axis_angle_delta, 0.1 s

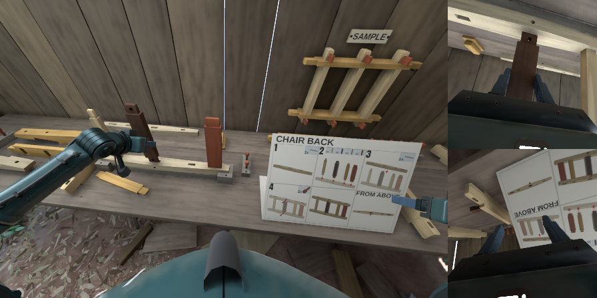R 329 -501 179, 65 -17 -74, 25 97 0, 80. L 572 287 174, 75 -10 -66, 13 99 0, 47. Base. Head 0 43. Camera 112 0 576, 73 0 -68, 0 -100 0

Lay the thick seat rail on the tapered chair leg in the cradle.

right position: 0.0 0.0 0.0
left position: 0.5 -0.1 -0.3; rotation: -0.04 0.70 0.71 0.3; gripper: 3.8
base: 0.0 0.0 0.0
